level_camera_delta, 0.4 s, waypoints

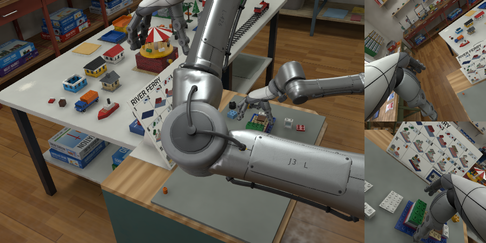R 220 845 1108, -1 100 -1, -89 0 45, 101, tips 9 -9 133, 25 110 136, 7 106 135, -11 43 71. L -65 358 765, 0 100 0, 91 0 -42, 104, tips 9 10 133, 25 -112 135, 6 -113 135, -11 -113 131. Base. Camera 957, -4 60 80, 100 6 0

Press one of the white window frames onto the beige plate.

R503500502500496500491t501507501i500497500m500496501r500500500 L500500501500500500500 B500500500
